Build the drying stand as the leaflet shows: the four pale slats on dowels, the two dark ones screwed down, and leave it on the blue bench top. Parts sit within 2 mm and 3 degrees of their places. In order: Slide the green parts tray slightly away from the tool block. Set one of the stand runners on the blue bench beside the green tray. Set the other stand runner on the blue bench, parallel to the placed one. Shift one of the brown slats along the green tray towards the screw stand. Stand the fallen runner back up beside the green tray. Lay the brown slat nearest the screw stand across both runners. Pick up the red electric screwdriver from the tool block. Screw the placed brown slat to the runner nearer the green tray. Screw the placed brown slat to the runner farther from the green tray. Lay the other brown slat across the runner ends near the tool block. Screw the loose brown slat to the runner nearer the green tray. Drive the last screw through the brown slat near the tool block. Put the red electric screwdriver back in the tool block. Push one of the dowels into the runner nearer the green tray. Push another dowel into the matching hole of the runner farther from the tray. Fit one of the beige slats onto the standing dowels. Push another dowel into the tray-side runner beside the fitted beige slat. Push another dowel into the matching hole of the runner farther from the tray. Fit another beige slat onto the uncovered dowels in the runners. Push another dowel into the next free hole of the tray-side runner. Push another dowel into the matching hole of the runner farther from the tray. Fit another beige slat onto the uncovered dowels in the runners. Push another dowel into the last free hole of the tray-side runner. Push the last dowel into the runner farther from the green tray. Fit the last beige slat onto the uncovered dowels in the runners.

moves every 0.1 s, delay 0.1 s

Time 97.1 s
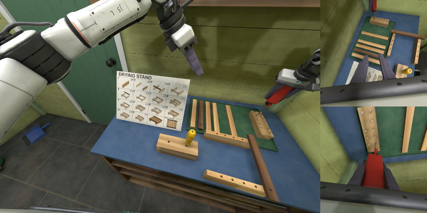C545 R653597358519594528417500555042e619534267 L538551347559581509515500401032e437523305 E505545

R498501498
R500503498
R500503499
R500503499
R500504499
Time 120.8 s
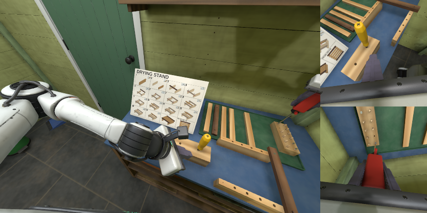C545 R674596342524594526427500568042e627535256 L528607288561577516525500403000e416548303 E505545

R500503499
R500503499
R500504498
R500505498
hold
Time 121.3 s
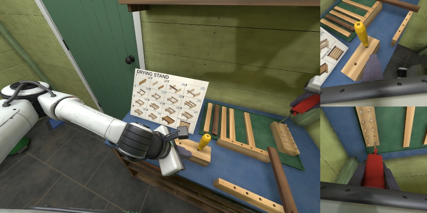C545 R675597342525593527427500568042e627535255 L528607289561577516525500403000e417548303 E505545

hold
hold
R500502500
R499499501
R499495501
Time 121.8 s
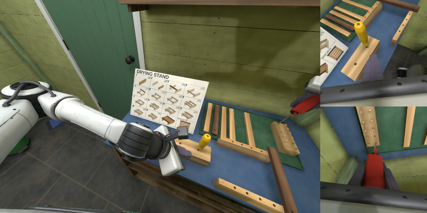C545 R675597342524593526427500568042e627535256 L528607289561577516525500403000e416548303 E505545

R499492500
R500493500
hold
hold
hold
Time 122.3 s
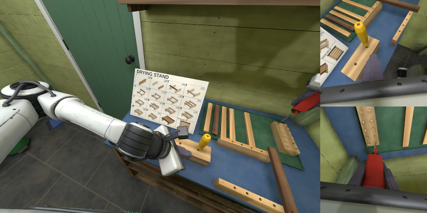C545 R674595342524594526427500568042e627534256 L528607288561577516525500403000e416548302 E505545

R499500499
R499502499
R500504499
R500504499
R500503499
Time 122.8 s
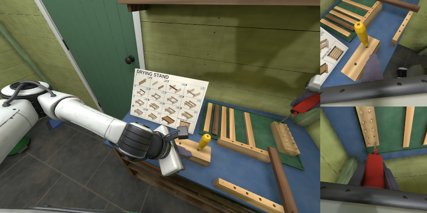C545 R674597342524594526427500568042e627535256 L528607288561577516525500403000e416548302 E505545

R500503499
R500504499
R500505499
hold
hold
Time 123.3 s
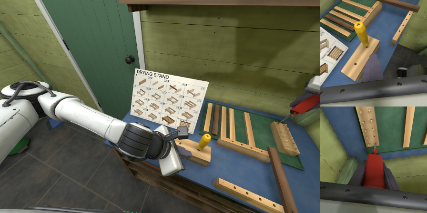C545 R675597342525593527427500568042e627535255 L528607289561577516525500403000e417548303 E505545

R500502500
R499499500499500501500
R499495501
R500492501
R500493500
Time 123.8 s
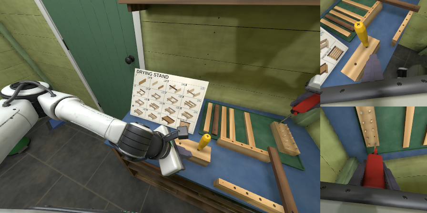C545 R674595342524594526427500568042e626535256 L528607288561577516525500403000e416548302 E505545

hold
hold
hold
R500500500
R500502500
R500504500
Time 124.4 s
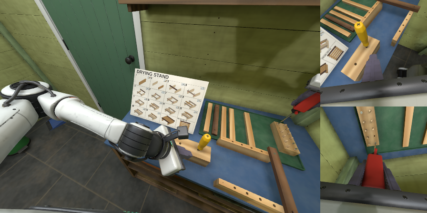C545 R675595342524594526427500568042e627534256 L528607288561577516525500403000e416548302 E505545

R500504500
R500503499
R499503498
R500504498
R500505499
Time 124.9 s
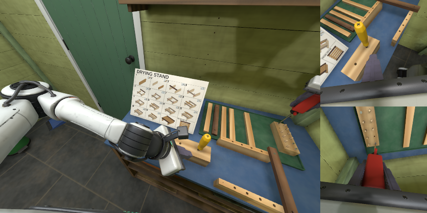C545 R675597342524593526427500568042e627535256 L528607289561577516525500403000e417548303 E505545

hold
hold
hold
hold
hold
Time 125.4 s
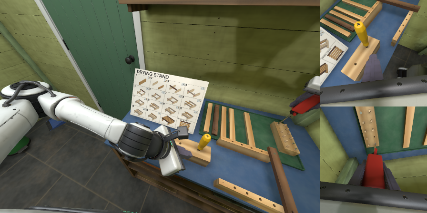C545 R675597342524594526427500568042e627535256 L528607289561577516525500403000e417548303 E505545

hold
hold
hold
R500500500
R500497501
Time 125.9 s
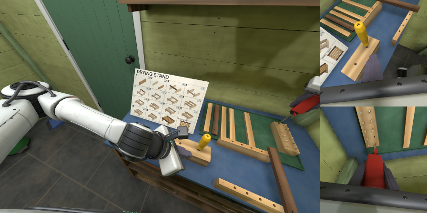C545 R675597341524594526427500568042e627535256 L528607289561577516525500403000e417548303 E505545

R500490501
R500483501
R500480500
R499481500
R499482500
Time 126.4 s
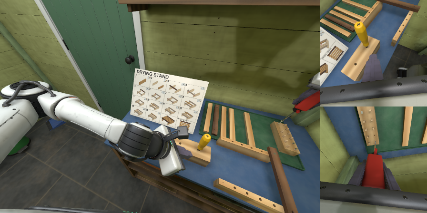C545 R675592342524594526427500568042e626533256 L528607288561577516525500403000e416548303 E505545

R497482500500499500500
R485483498500496500500
R471485494500492500500
R458490490500490500500
R449494489500490501500
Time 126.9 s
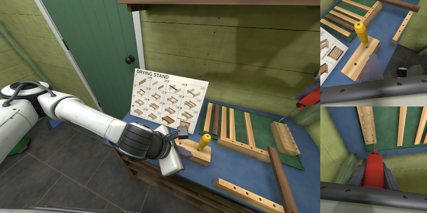C545 R668583341523594527423500563042e629531252 L528607288561577516525500403000e416548302 E505545

R445497489500490501500
R444498488499490501500
R444498488499490501500
R445497488499490501500
R445497488500489501500e502497494
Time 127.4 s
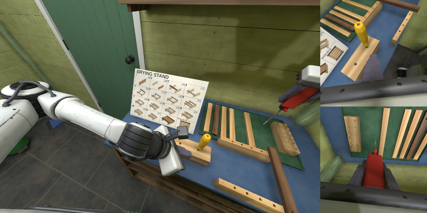C545 R636582334517594531411501546042e634532239 L528607288561577516525500403000e416548302 E505545

R444498488500489501500e501495496
R444499488499489501500
R444499488499490500500
R444498488499490500500
R444497488500489501500
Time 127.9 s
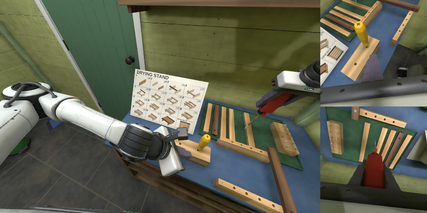C545 R609582328511594533404501530042e634532239 L528608288561577516525500403000e416549302 E505545

R445497488500489501500
R445498488499489501500
R445498488499489501500
R445498488500490500500e488491524
R445497488500490500500e485489527
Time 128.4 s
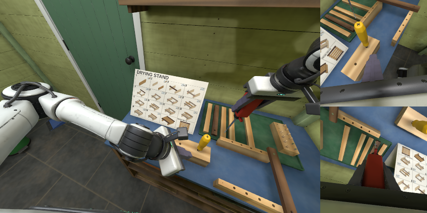C545 R579581322504594534400500509042e630530248 L528608288561577516525500403000e416549302 E505545

R445497488499490501500e483489528
R450497489499490501500
R458498491500491500500
R475499494
hold
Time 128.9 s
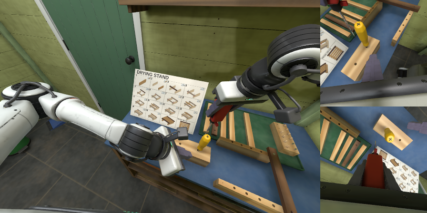C545 R549580316498594534400501490042e620524264 L528608288561577516525500403000e417549302 E505545

hold
R501499500500500501500
hold
hold
R501498499
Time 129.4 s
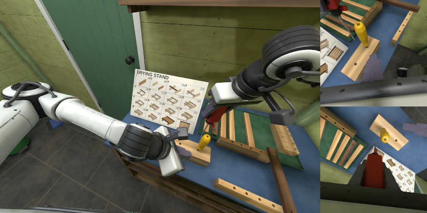C545 R549580316497594534400500490042e620525264 L528608288561577516525500403000e416549302 E505545

R501498499500499500500
R501498499
hold
hold
hold
R500489500
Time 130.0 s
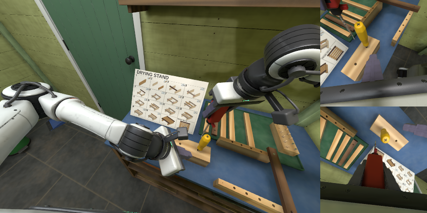C545 R549580315496594534401500489042e621525263 L528608288561577516525500403000e416549302 E505545

R500481499
R500486499
R500495500
hold
hold
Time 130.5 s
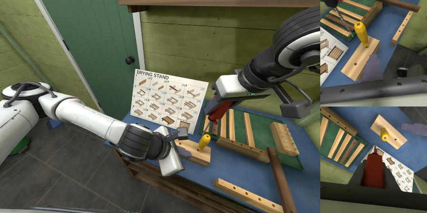C545 R549575315496594534401500490042e620523263 L528608288561577516525500403000e416549302 E505545

B500500499
B500500494
B500500484
B500500472
R501499499 B500500461
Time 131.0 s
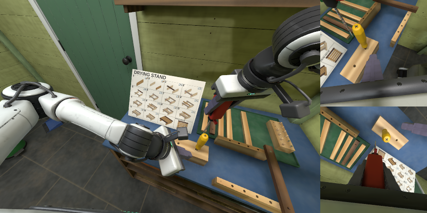C545 R549575315496594534401500489042e620523265 L528608288561577516525500403000e416549301 E505545

L501500499 B500500451
B500500443
B500500436
R501499499 B500500430
B500500425
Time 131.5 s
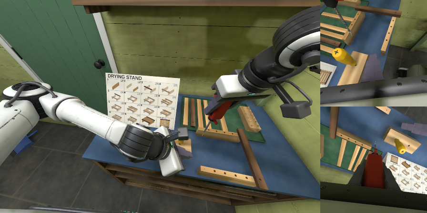C545 R549575315496594534401500489042e619523266 L529608288561577516525500403000e414549300 E505545

B500500423
R500499500500501500500 B500500423
B500500424
B500500427
B500500432
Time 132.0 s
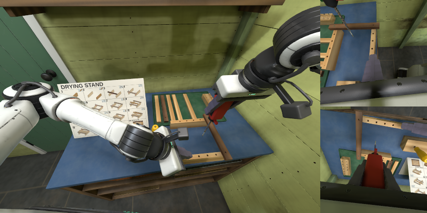C545 R550575315496594534400500490042e620523263 L529608288561577516525500403000e417549302 E505545

B500500439
B500500447
B500500456
R499499500 B500500466
B500500477
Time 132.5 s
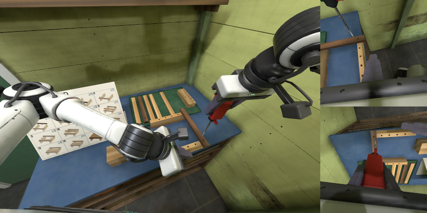C545 R550575315496594534400500490042e620523263 L529608288561577516525500403000e417549303 E505545

B500500488
R498499500500499500500 L499500501
hold
hold
hold
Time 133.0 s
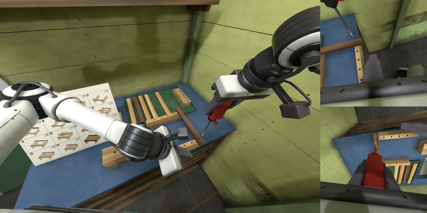C545 R549575315496594534401500489042e620523263 L528608289561577516525500403000e417549302 E505545

R500501500 L498501501500499501500
R498510501 L486505506499491504500
R497519501 L472510511497483507500
R498514501 L464514514496480508500
L461516515496479508500e488501496
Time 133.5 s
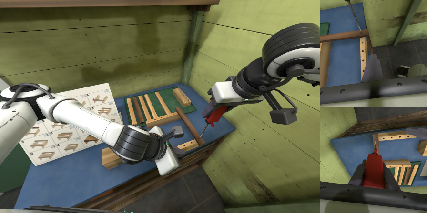C545 R548581316496594534401500489042e620525264 L518612293550583525545500411000e414550301 E505545

L464517513495479508500
L471517510495480508500
L481518507495484506500
L491518503496489504500
L497514500498494503500
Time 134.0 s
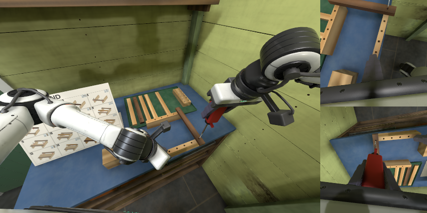C545 R548580316496594534401500489042e620525264 L505622298531590530571499430000e413553300 E505545

L500509499
L500506500
L499505500
R500500500 L498507499500500500500
L498508499
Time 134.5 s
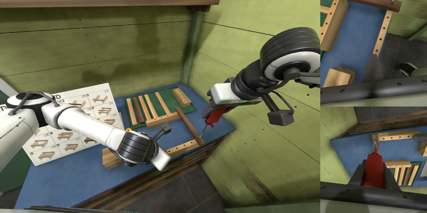C545 R548580316496594534401500489042e620525265 L505624298530590531572500431000e414555301 E505545

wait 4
R500499501
hold
hold
hold
R500501501
R499502502
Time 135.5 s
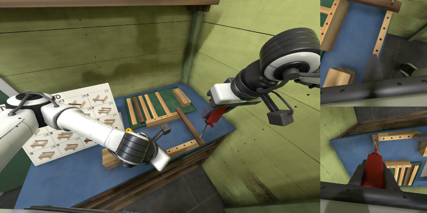C545 R548581316496594534401500489042e620525265 L505624298530590532572500431000e413555300 E505545

R499504502
R500505501
R500505500
R500504500
hold
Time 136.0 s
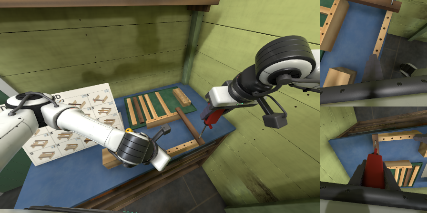C545 R548584316496594534401500489042e620527265 L505624298530590532572500431000e413555300 E505545

R500500501
hold
hold
R500502500
R500504499
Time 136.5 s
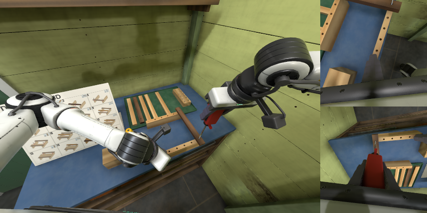C545 R548584317496594534401500489042e620527265 L505624298530590532572500431000e413555300 E505545

R500505499
R500505500
R500505500
R501504500
hold
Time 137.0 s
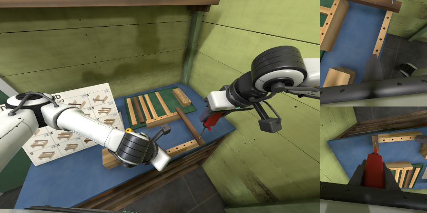C545 R548586316496594535401500489042e620528265 L505624298530590532572500431000e413555300 E505545

hold
R500503500
hold
hold
R501504500
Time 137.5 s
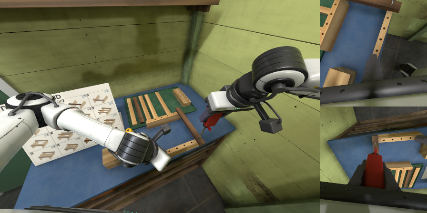C545 R548586316496594535401500489042e620528265 L505624298530590532572500431000e414555301 E505545

R501505499
R501507498
R502509498
R502510498
R502511498
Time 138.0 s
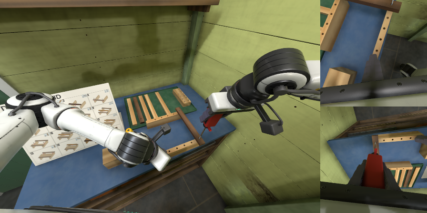C545 R549587316496593536401500489042e621529265 L505624298530590532572500431000e414555301 E505545

R502512499
R502513498
hold
hold
hold
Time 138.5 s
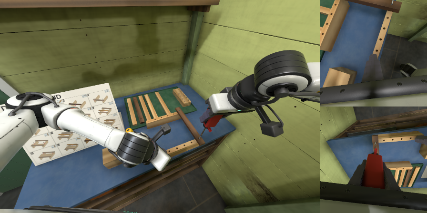C545 R549587316495593536401499489042e622529264 L505624298530590532572500431000e414555301 E505545

R502512499
hold
R502514499496501499500
R501516500495501498500
R502519499494501498500
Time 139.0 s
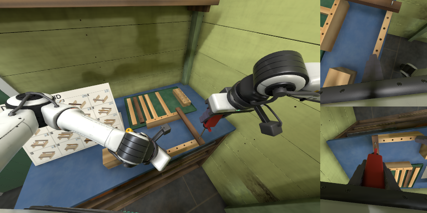C545 R548588316496594535401500489042e621529265 L505624298530590532572500431000e414555301 E505545

R502520498
R503521497
hold
R503521497
R503522497
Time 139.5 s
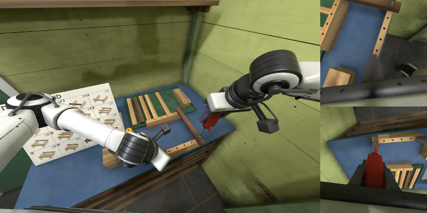C545 R549588317496594534401500489042e621529266 L505624299530590532572500431000e414556301 E505545

hold
hold
hold
R503522497
hold
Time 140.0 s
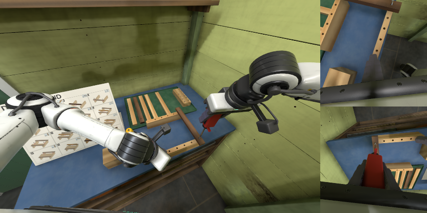C545 R549589317496594534401500489042e621530266 L505624299530590532573500431000e414556301 E505545

hold
R503522497
hold
R503522497
hold
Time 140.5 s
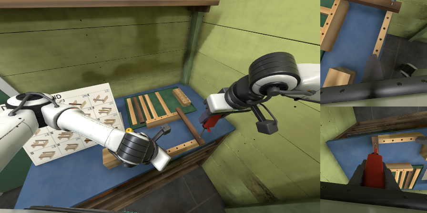C545 R549589317496594534401500489042e621530266 L505624299530590532573500431000e414556301 E505545

R503522497
hold
R503522497
R503522497
hold
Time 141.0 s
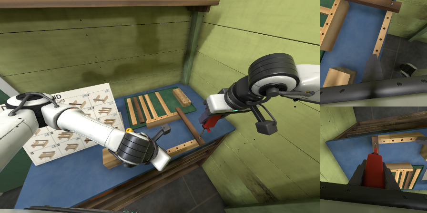C545 R549589317496594534401500488042e621530266 L505624299530590532573500431000e414556301 E505545

R503522497
hold
R503522497
hold
R503522497
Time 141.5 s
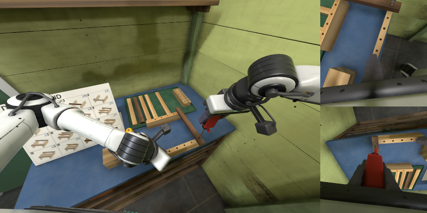C545 R548590317496594534401500488042e621530266 L505624299530590532573500431000e414556301 E505545

hold
R503522497
hold
R503522496
hold
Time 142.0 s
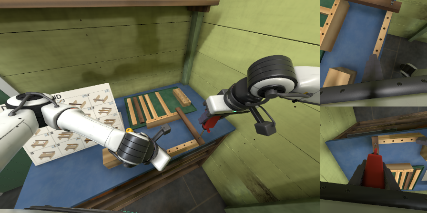C545 R548590317496594534401500488042e621530266 L505624299530590532573500431000e414556301 E505545

R503522497
R503522497
hold
R503522497
hold
